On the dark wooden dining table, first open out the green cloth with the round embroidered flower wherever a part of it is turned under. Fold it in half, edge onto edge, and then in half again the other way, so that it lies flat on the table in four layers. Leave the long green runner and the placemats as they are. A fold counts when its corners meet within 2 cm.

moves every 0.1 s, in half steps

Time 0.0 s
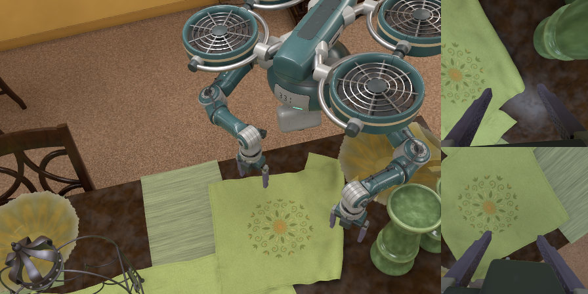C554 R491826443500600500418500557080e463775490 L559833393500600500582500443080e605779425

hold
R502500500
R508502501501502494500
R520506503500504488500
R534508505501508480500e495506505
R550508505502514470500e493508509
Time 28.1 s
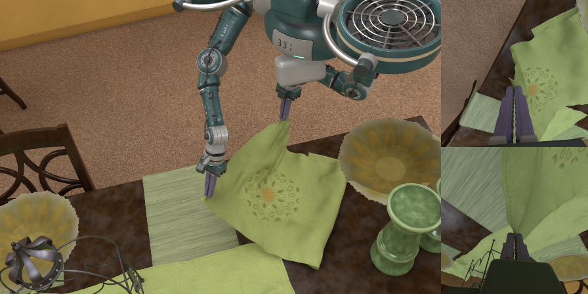C554 R453823430475591467581501442002e467741497 L521823505482596479572498431003e578769487

R498458500e502456498 L500460500e500456500
R500456500e500456500 L500456500e500456502
R500456500e500456500 L498456500e500456500
R500456500e500456500 L498456500e500456500
R500456500e500456500 L500456500e500456500
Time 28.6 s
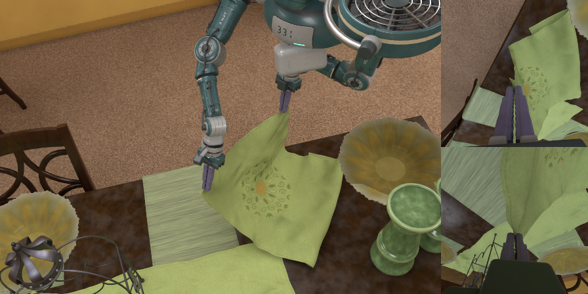C554 R452813430475591467581501442002e468730497 L521814505482596479572498431003e578757488

R500454500e498456502 L500454502e500456500
R500458500e502458500 L500458500e500456500
R500456500e500456500 L500456500e500456500
R500456498e502456500 L500456500e500456500
R498456500e500456500 L500456500e500458500
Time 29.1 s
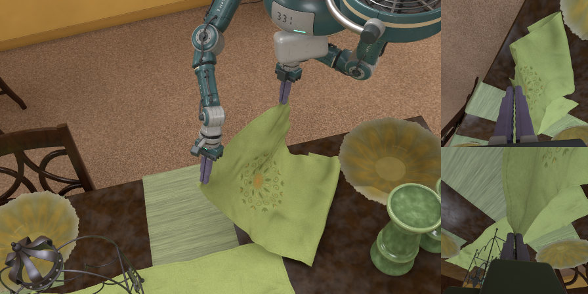C554 R452801430475591467581501442002e468718497 L521801505482596479572498431003e578746488

R500458500e500456500 L500458500e500456500
R500456500e498456500 L500456500e500456500
R500456500e500456500 L500456500e500456500
R500456500e500456500 L500456500e500456500
R500458500e502458500 L500458500e500456500
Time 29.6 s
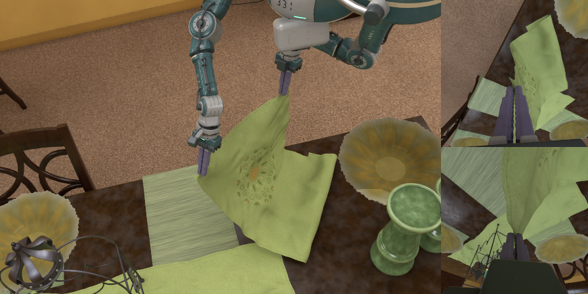C554 R452791430475591467581501442002e468707497 L521791505482596479572498431003e578735488

R500462500e504460499 L500462500e500456500
R500466500e509462497 L500466500e500456500
R500474500e509468497 L500474500e500464500
R500482500e504478499 L500482500e500476500
R500488500e500488500 L500488500e500488500
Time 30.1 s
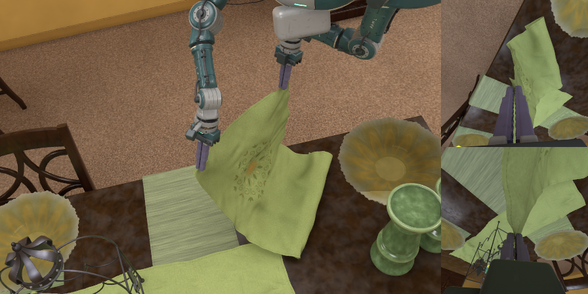C554 R453783430475591467581501442002e469699497 L521783505482596479572498431003e578725488

hold
hold
L500498500
hold
hold
hold
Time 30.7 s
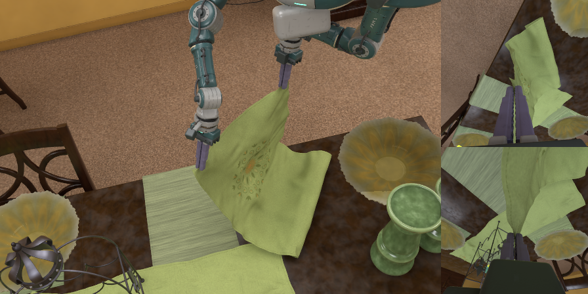C554 R453782430475591467581501442002e469698497 L521783505482596479572498431003e578725488

hold
R499480496495506491500 L508480487491502505500
R495460491492510483500 L517456470480506509500
R492436487490514474500 L525434453470510514500
R492420483487518468500 L531420440461512516500e547500485
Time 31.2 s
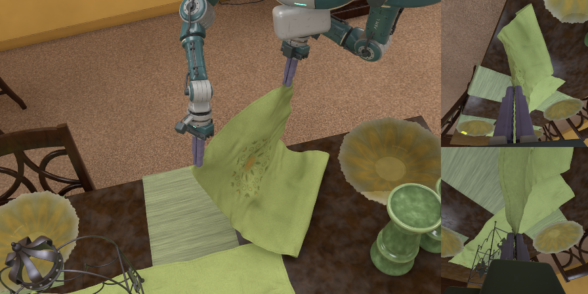C554 R452773428485592463576487436002e463695500 L525773499474591467569493428003e582725485

R491410478483520463500 L534412432459512520500e566496492
R493412477481518463500 L537410429459512520500e578490495
R493410477481518465500 L538410425455512518500e579486498
R495412477483516467500 L536410422449510515500e577480501
R496412475482514469500 L536410420446506512500e572476505
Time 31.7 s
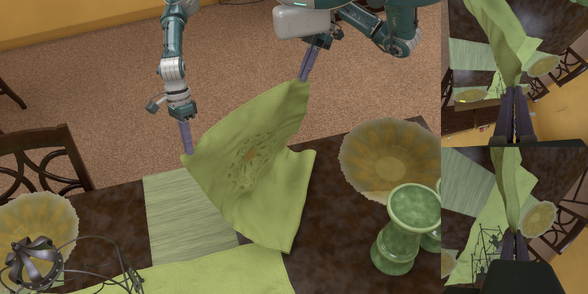C554 R450752423504587451558458430002e454687506 L533753482458570443564478426003e601723483

R498412473482512473500 L536408420442504508500e568472506
R500412472481512477500 L536408420441500503500e560470505
R505412468479512481500 L534406418439498501500e546476493
R507412467478510485500 L535408416440494495500e527486480
R509416465478510487500 L534410418443488487500e513494478
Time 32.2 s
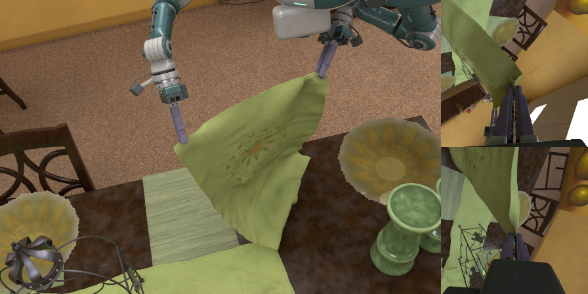C554 R451728415515574435539435435002e450682509 L543727460457531415564443448003e615716481

R514414460476510484500 L535414414444482482500e512492488
R517420456476510484500 L536420408445478476500e510494485
R517426454478510485500 L537430404446476470500
R515434452480512485500 L535438402448472466500
R515446452484512485500 L533448400453470463500
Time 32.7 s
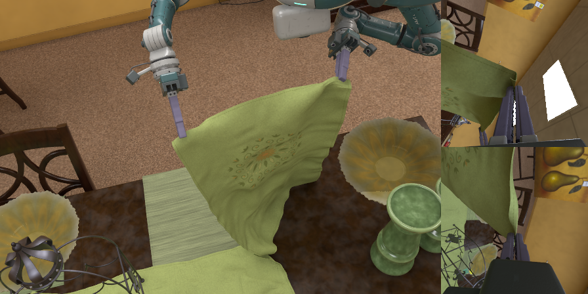C554 R455709403517558420523419446002e451679507 L552709436479495402551414494003e616715475

R515460454486512488500 L532456396461468462500
R515466454489512490500 L532462394471470465500e500492458
R515468452491512491500 L530466393478474468500e507486456
R516470450491512491500 L530472393486480470500e510478447
R516474448491512491500 L528476391492482473500e511472439
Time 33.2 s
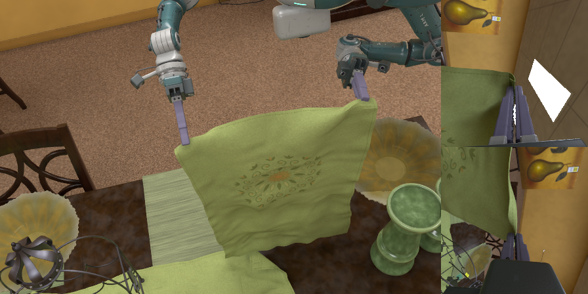C554 R459701391513550414510413451002e456677498 L560700409497476403522405523003e616712463

R516476448491512491500 L526482393498486475500
R516480450493510491500 L523488398503490480500
R512486457493508493500 L521494416506492485500
R511490469495506495500 L515498440506494489500
R504496484 L507502467
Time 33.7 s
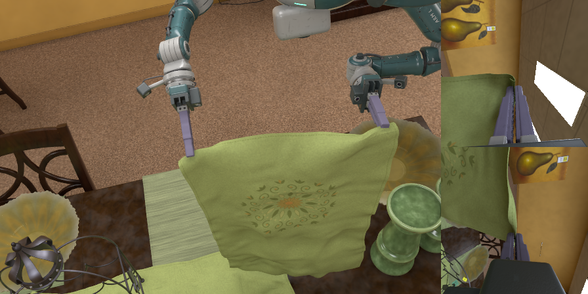C554 R462697380510544411501410456002e465675489 L565697388501477403507403523003e619705451

hold
R498500500 L500502498
hold
hold
L500500500
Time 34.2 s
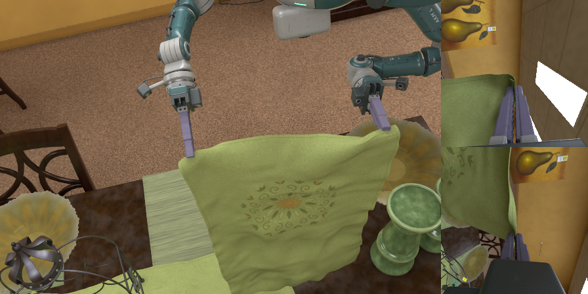C554 R462697380510544411501410456002e465675488 L565697387501478402507403522003e619704451

hold
hold
hold
hold
hold
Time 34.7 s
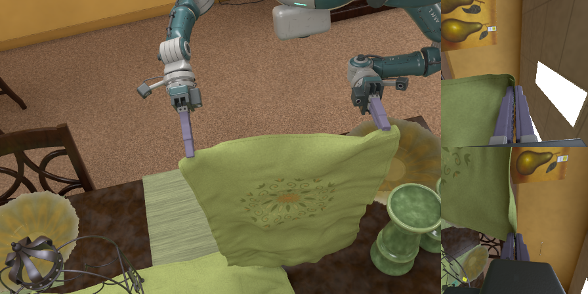C554 R462697380510544411501410456002e465675488 L565697387501478402507403522003e619704451

hold
hold
hold
hold
hold
